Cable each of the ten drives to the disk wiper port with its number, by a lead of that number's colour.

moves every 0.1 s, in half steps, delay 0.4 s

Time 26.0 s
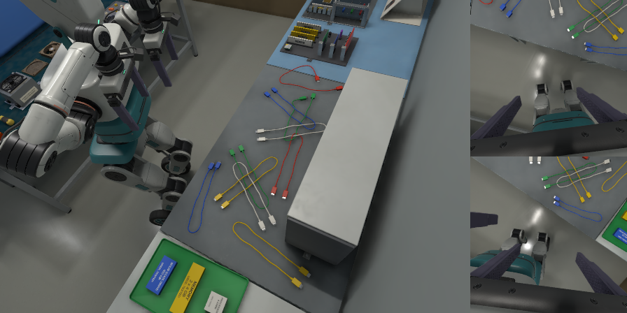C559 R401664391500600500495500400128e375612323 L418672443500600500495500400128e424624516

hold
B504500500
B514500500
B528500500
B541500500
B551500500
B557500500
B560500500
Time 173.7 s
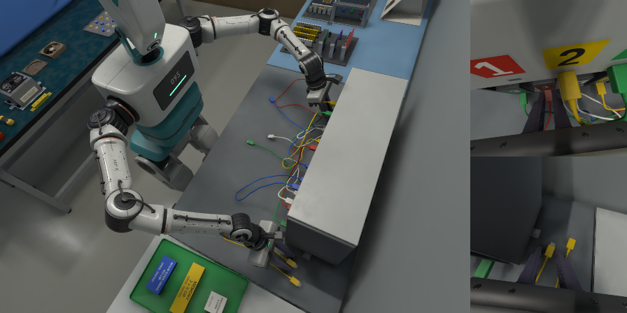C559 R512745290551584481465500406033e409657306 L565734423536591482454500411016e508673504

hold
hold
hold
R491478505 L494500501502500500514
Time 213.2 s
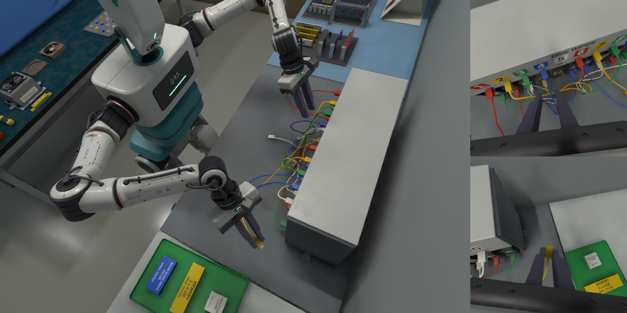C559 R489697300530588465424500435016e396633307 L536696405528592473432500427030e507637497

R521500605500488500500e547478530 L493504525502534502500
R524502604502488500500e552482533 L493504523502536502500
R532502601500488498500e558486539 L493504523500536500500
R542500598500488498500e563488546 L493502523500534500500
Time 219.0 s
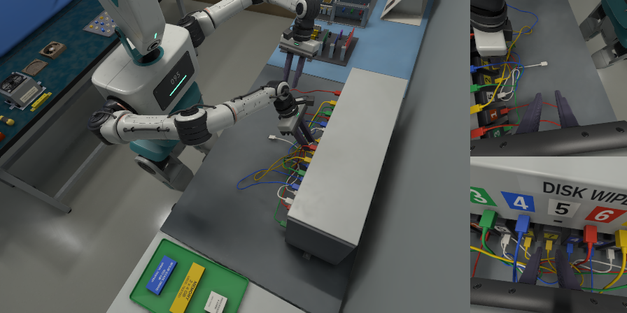C559 R538721387543588478454500411030e452646358 L525701443479594473419500559030e500652524

R427450489 L492502449500532498500e525492447
R419468470 L494502453500534500500e523488442
R416488460 L495502461500536500500
R415504451500500502500e447478437 L496502467500538500500
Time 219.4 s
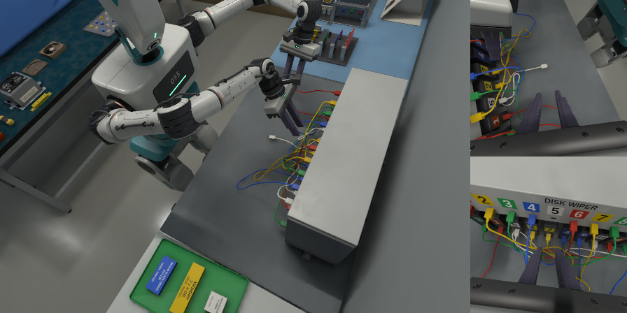C559 R525702392543588478454500411030e445629352 L524702437477594475426500567030e503651519

R416510447e445482439 L497502471500536500500
R418510448 L497502473500536500500
R420510450 L495502473498536500500
R429510457 L495502475498536500500
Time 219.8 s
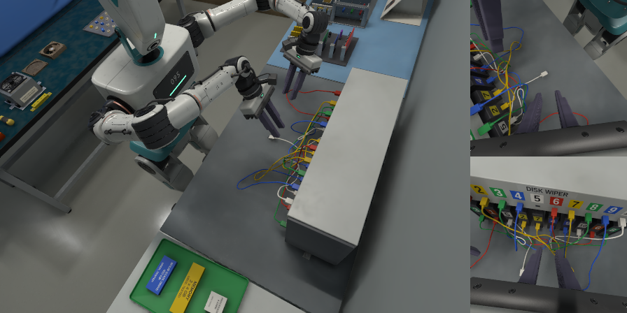C559 R506698383543587478454501411030e434622339 L523702428471594483448500585030e508650506

R446508467 L497500477500536498500
R466506478 L497500475500536498500
L497502475500536500500
L497502475500536500500e500494448
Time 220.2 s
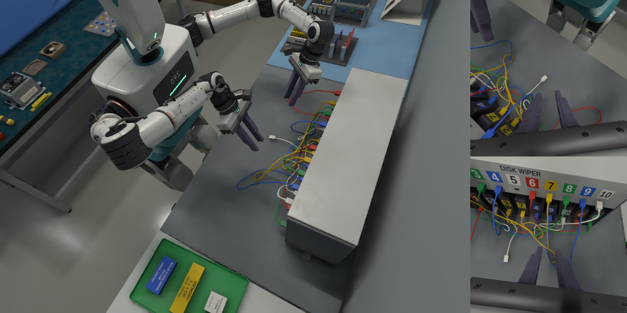C559 R491699374543588478454501411030e424621329 L522702423467594490470500596030e510650497

L497502473500536500500e496492449
Re500494504 L495502471500536498500
L494504469500536498500
L492514469500536500500
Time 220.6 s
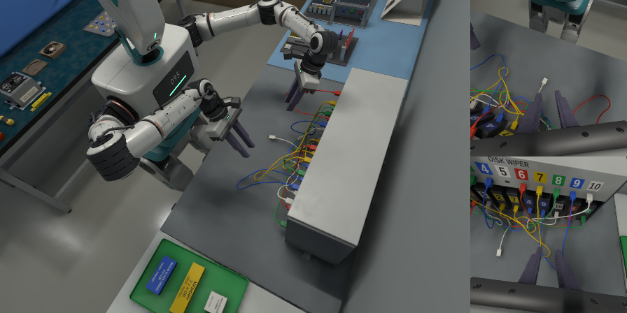C559 R485700370543588478454500411030e418622323 L521703417465594499498500600030e511650486

R500500500 L488528470500538500500
L482548480500534500500
L476572497500524500500
L472590511498514500500e510540519
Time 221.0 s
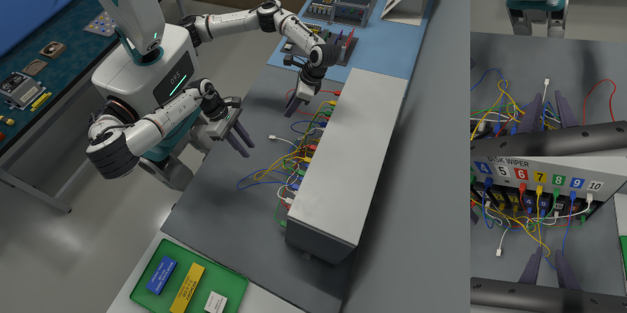C559 R485700370542588478454500411030e418621324 L520704410467594510530500595030e510649471

L470598516498506500500e508538531
L472588515
L478568511
R500498500 L487540506
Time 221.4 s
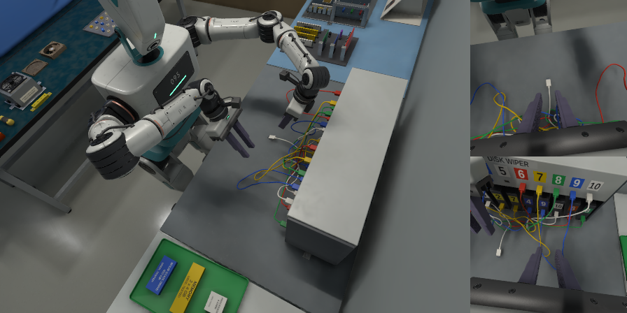C559 R485700370542588478454500411030e418621324 L515716408470594517548500588030e510654467

L494518503
hold
hold
Re504492500 L500504502497500494500
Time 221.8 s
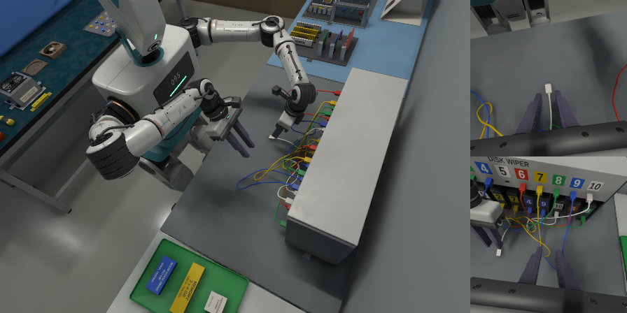C559 R485700370542588478454500411030e417621324 L510734411470594516549500587030e511663473

L498510502494502487500
L496518503490504481500
L494524503489502478500
L494526501490502485500
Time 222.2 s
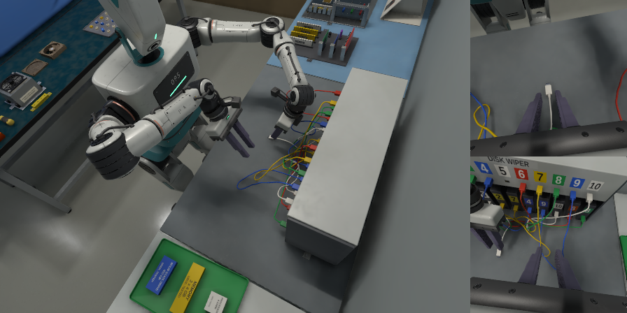C559 R485700370542588478454500411030e418621324 L509735411472595515549500587030e511663474

L494528503493502491500
L496524503
L496516501
L498510500
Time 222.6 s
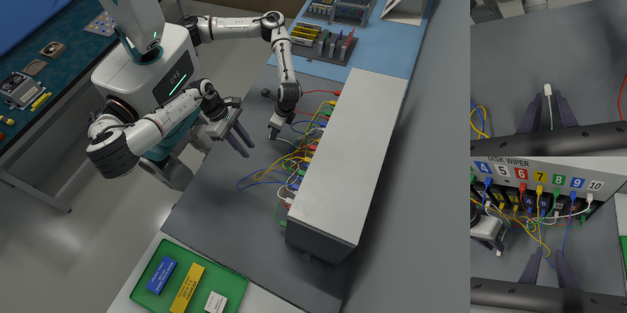C559 R485700370542588478454500411030e418620324 L508740412486599508551500586030e512663480

L500506500500500498500
hold
hold
hold
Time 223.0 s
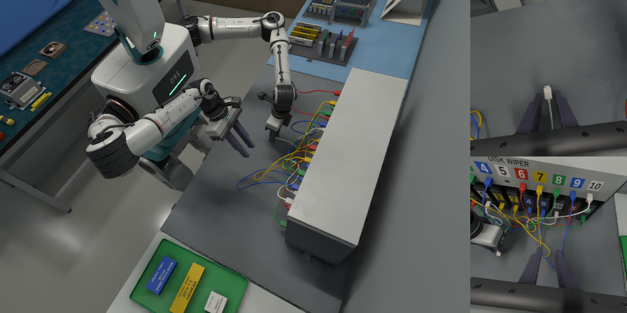C559 R485700370542588478454500411030e418620324 L507744412487599507551500586030e512665481

L498500502500500502470
L496500501
L496500501500500500500
hold
hold
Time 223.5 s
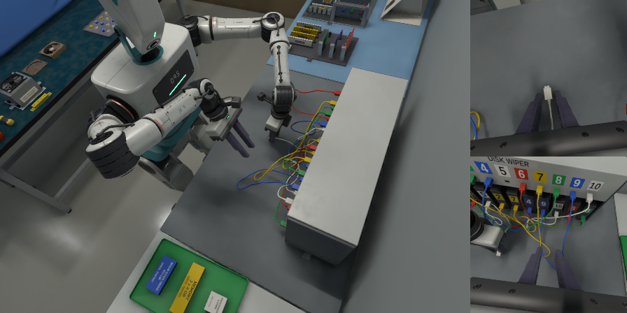C559 R485700370542588478454500411030e418620324 L507744412488599507551500586030e512665482

hold
hold
hold
L504480499500494500500
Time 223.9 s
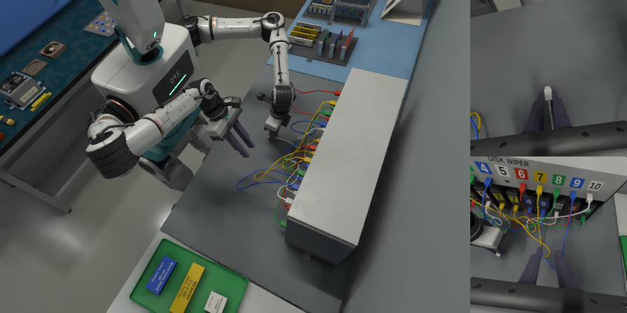C559 R485700370542588478454500411030e418620324 L507744413488599507551500586016e512665482

L506460497500486502500
L506450497502476502500e502472502
L504448497502468502500e500468500
L504452497501466504500
L506458499501466504500
L504464497501464504500
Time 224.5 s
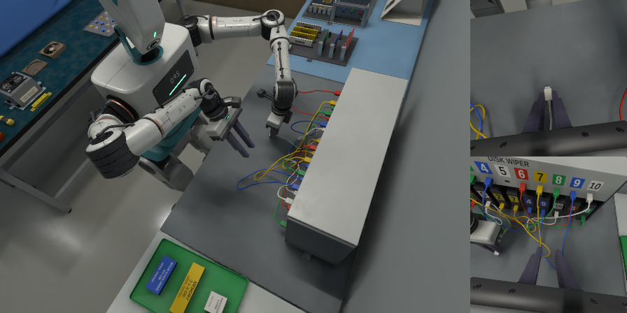C559 R485700370542588478454500411030e418620324 L508737412486599506541500591016e512661483

L504468497501464504500
L504472499501466504500
L504474499500466504500
L502476498500464504500
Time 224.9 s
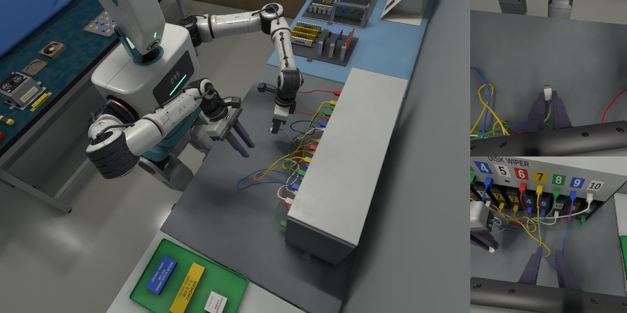C559 R485700370542588478454500411030e418621324 L509728411482598503515500599016e512657484

L502476498500464504500
L502478498500466504500
L502478498500466504500e498486518
L502480498500466504500e498486518
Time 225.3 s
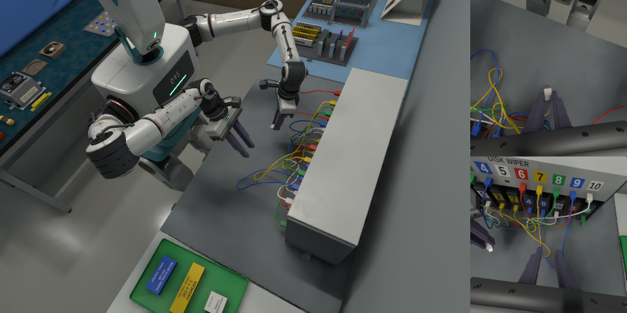C559 R485700370542588478454500411030e418621324 L510722411479598498488500599016e512656487

L502482498500464504500e498492520
L504482499498464504500e497496522
L504480499498466504500e498494520
L502482498498466504500e495488522
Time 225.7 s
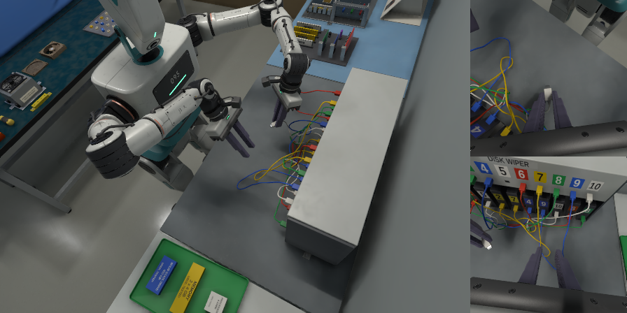C559 R485700370542588478454500411030e418620324 L510717410477597491462500593016e511653490

L502484496498466504500e496490520
L504484497498464504500
L506482497498464502500
L506484497498466502500
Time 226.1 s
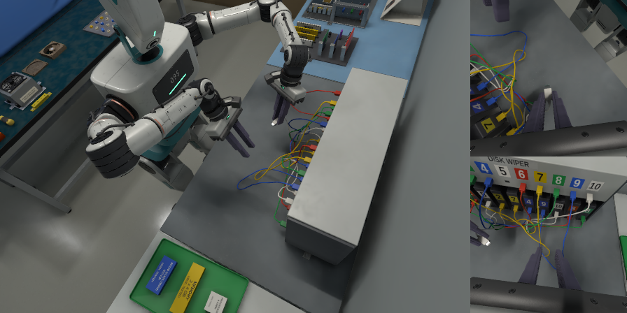C559 R485700370542588478454500411030e418620324 L511713410478596483438500579016e511651495

L505484495498466504500
L505484493498464504500
L505484495496464501500
L507484495496466501500
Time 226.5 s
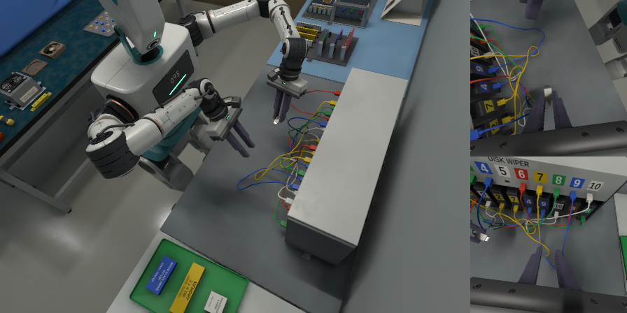C559 R485700370542588478454500411030e418620324 L512709409482595476419500559016e510650499

L507486495498466502500
L507486493498464502500e495484511
L507486493496464500500
L509484491496464500500
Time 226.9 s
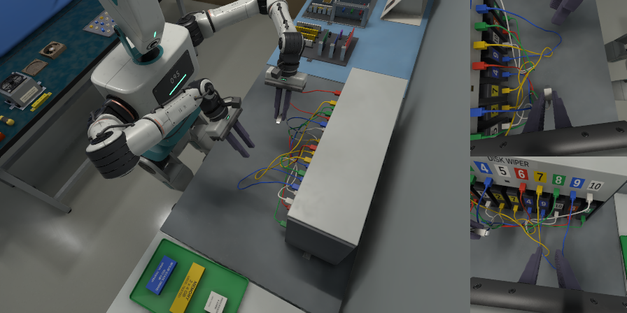C559 R485700370542588478454500411030e418620324 L513706408488594469406500535016e509649503

L509486491496466501500
L509488491496466501500
L509488491496464500500
L509486489496464500500
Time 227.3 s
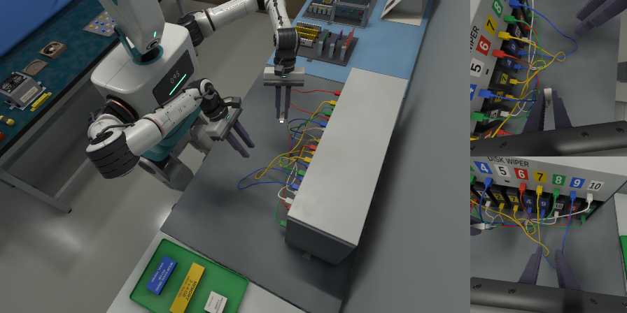C559 R485700370542588478454500411030e418620324 L515703406497593464400500508016e508646505

L509486489496466500500
L512488487498464500500e497476488
L512488487498464500500
L512488485496464498500
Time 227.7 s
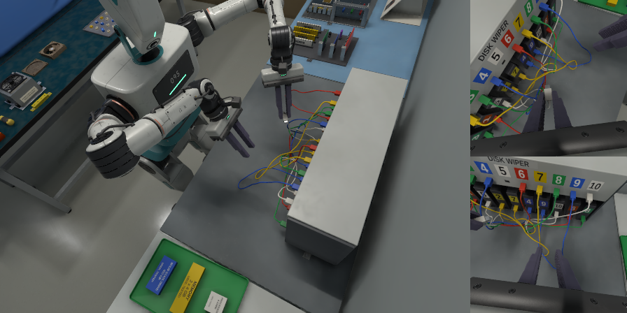C559 R485700370542588478454500411030e418620324 L517701404506592461401499484016e508645505

L514488484496466498500
L516490482496466498500
L519492480496464498500
L521494478496464498500
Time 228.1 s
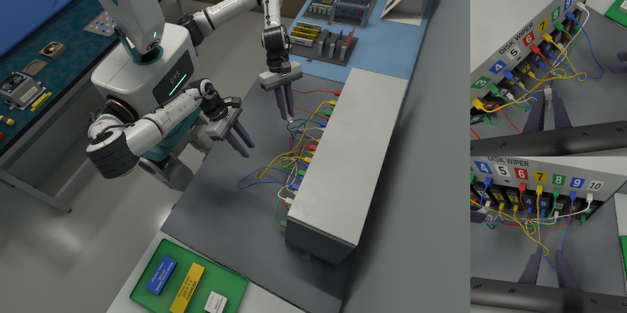C559 R485700370542588478454500411030e418620324 L520698401517591462409499458016e507641502

L523498477496464498500
L527504473496464498500
L532510472498466498500
L538524472499466496500e501496446
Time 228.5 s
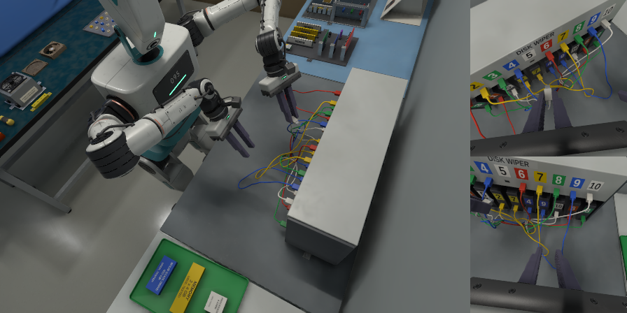C559 R485700370542588478454500411030e418620324 L524696396529589466426499433016e508637494

L542534473499468496500e500504448
L541528477498482498500e501510460
L539520481
L524510489
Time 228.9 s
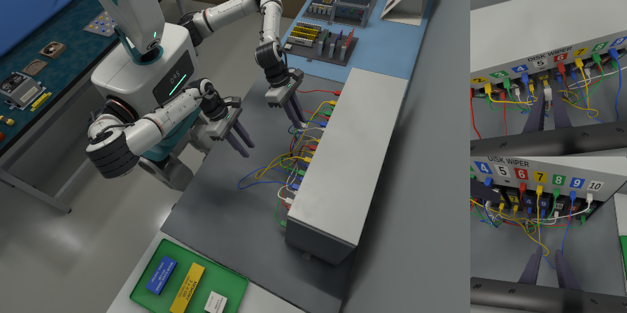C559 R485700370542588478454500411030e418620324 L531699390539588475447499415016e508636482

hold
L500498500
hold
hold
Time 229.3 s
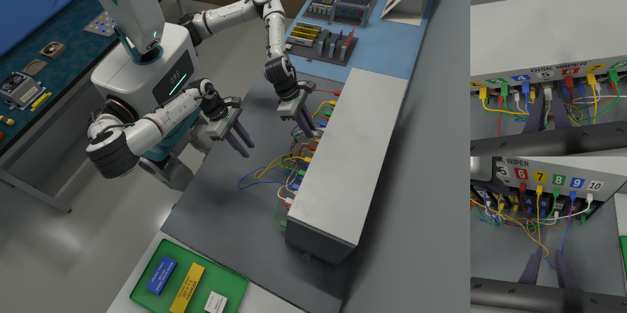C559 R485700370542588478454500411030e418620324 L539704386542588478454499411016e508638476

L500500498
L504500497498500498500
L509502493
L511502493
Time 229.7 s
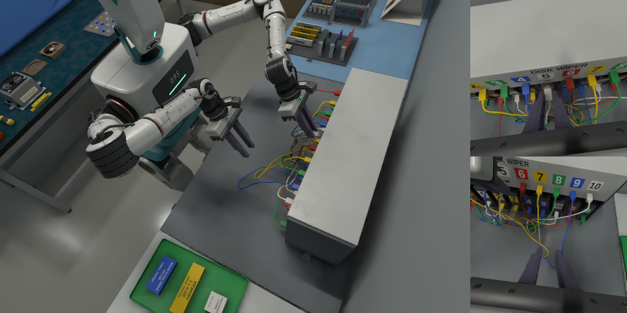C559 R485700370542588478454500411030e418620324 L539704386542588477454499411016e508638476

L509500493
L509500493
L509500493
L513500494
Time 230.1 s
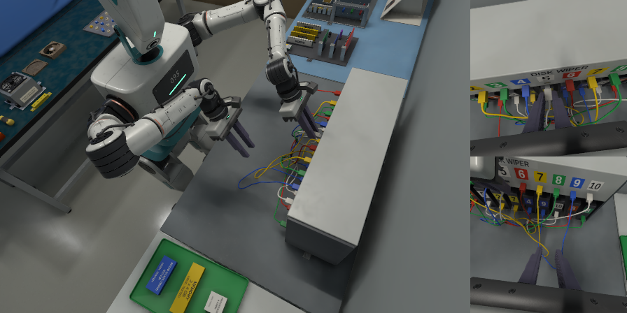C559 R485700370542588478454500411030e418620324 L541704385543587477454499411016e508639475

L519500490498500498500
L526500487497500494500
L530500486497500492500
L534500482495500491500
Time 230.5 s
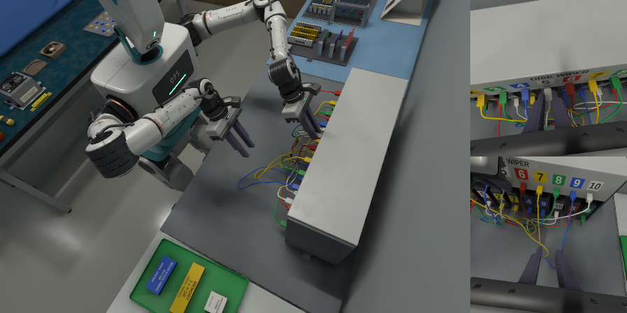C559 R485700370542588478454500411030e418620324 L542704384542588477454499411016e508639474

L537500480493500489500
L539500481
hold
L528500487495500493500
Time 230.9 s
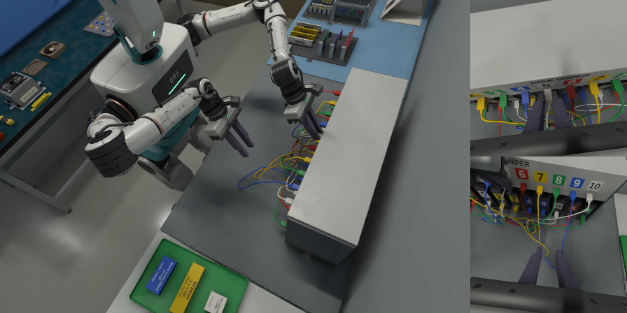C559 R484700371543588478454500411030e418620324 L543704383543587477454500411016e508640473

L517500492495500495500
L509500495496500498500
L502500498
L502500498498500500500
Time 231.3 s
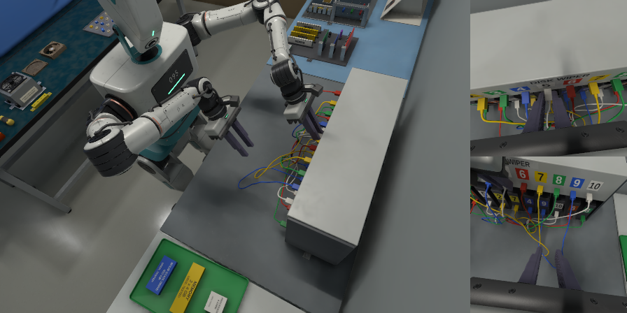C559 R484700371543588478454500411030e418620324 L543704383543588477453500412016e508640472

hold
hold
R503502476500500500470 L502500498498500498514
R508504451
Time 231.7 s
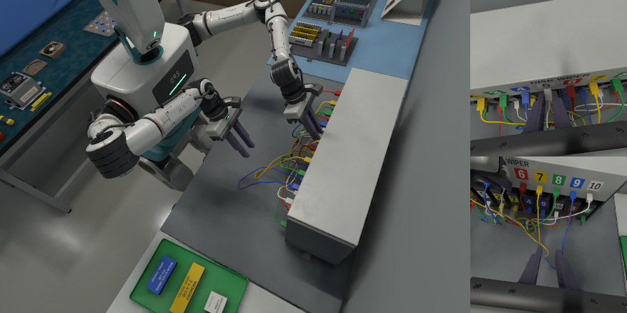C559 R485700370542588478454500411030e418620324 L543704383543587477453499412016e509640474

R511506427498500498500
R515506413
R517514409498500498500
R524522416e465528470 L498498502
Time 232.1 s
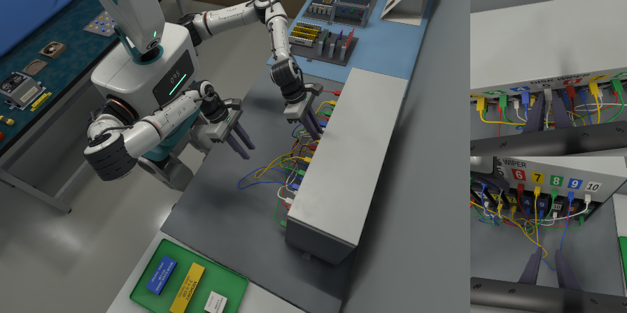C559 R485700367542588478454500411028e417621322 L543704383543587476453499412016e509640474

R534538436e492526485 L487484506e497482506
R544550457e517528494 L474468515
R548554472e532528502 L454462533
R549552480e536528504 L442466549
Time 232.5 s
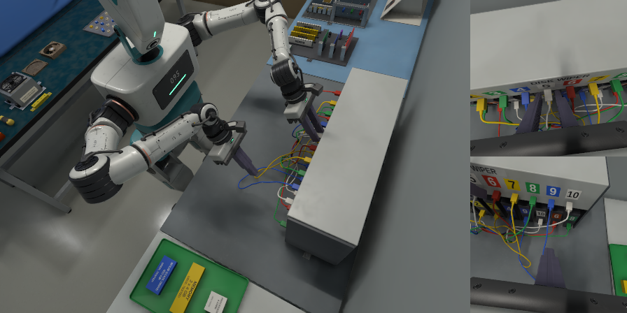C559 R489703348544587477454500411000e407627313 L543704383543587476453499412030e509640474

R547548482e535528506 L455470569
R544542483e531524508 L478472584
R540534487500500498500e527520509 L493474592
R536526488 L500474595
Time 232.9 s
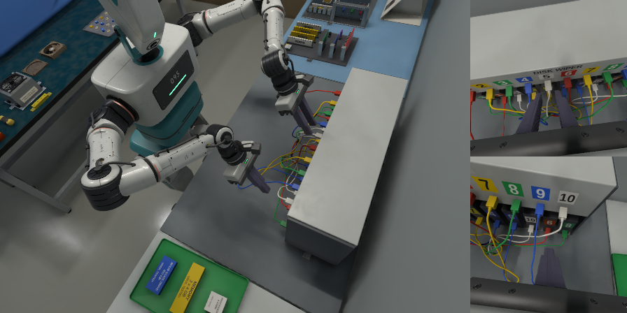C559 R498714339544587477454500411000e410633311 L536697388543587476453499412030e508636478

R530526488 L503476593502500502500
R526528489 L503478587
R521528491 L504482569
R513522492 L502486549
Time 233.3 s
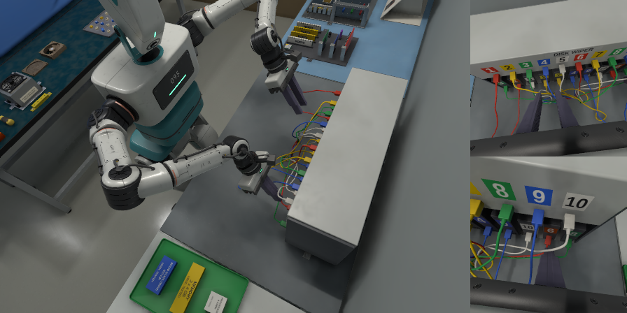C559 R508723335544587477454500411000e417639313 L531691407544587476453499412030e506633496

R506512497 L501494524
R502504500
hold
L500500500
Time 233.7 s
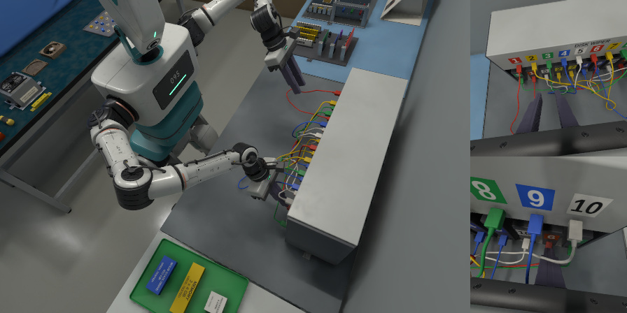C559 R513729332544587477454500411000e422644315 L532686425543587476453499412030e501636516

hold
hold
hold
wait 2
R500502498500500500526
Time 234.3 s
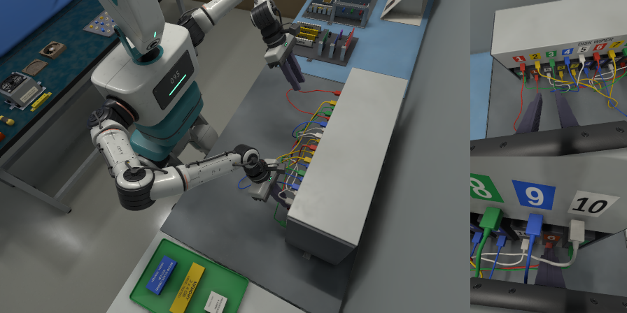C559 R514730333544587477454500411000e422644315 L532686425543587476453499412030e501636516

R502504496
R502506496
R504508499
R506512497
R509516495
R506514497
R504510499
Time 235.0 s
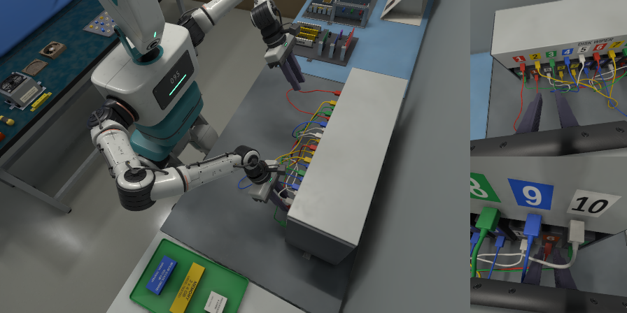C559 R514731332544587477454500411026e422645315 L532686425543587476453499412030e501636516

R502504498
hold
R500500500500500500474
hold
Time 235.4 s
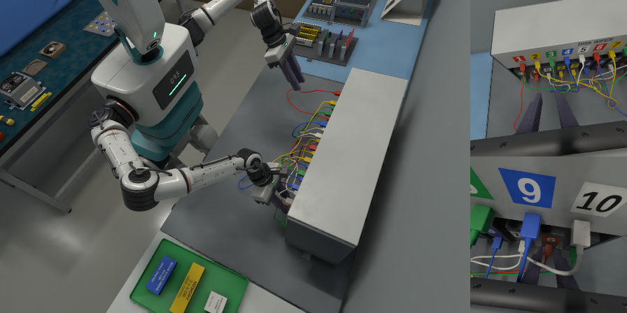C559 R516734331544587477454500411026e423647315 L532686425543587476453499412030e501636516

hold
hold
hold
hold
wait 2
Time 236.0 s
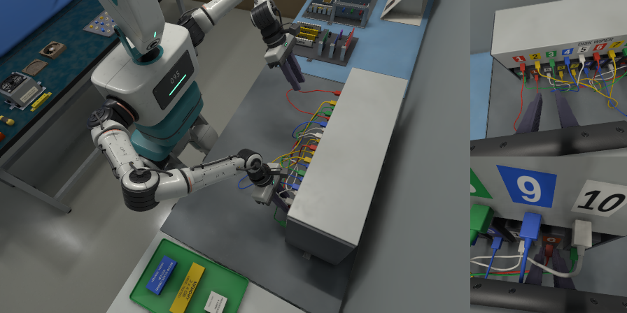C559 R516734331544587477454500411016e423647315 L532686425543587476453499412030e501636516

R509500493498500498500
R520500488497500494500
R528500485495500491500e509498507
R535500480495500491500e511502507
R535500480e509506505
L506504499
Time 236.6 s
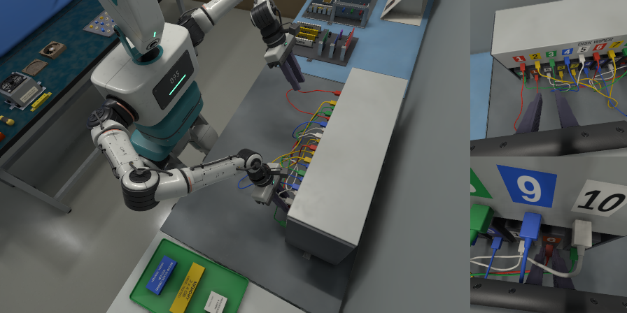C559 R516734331544587477454500411016e424647315 L531685426543587476453499412030e501636516

R524500487497500494500
R513500492499500496500
R506500497500500498500
R500500498
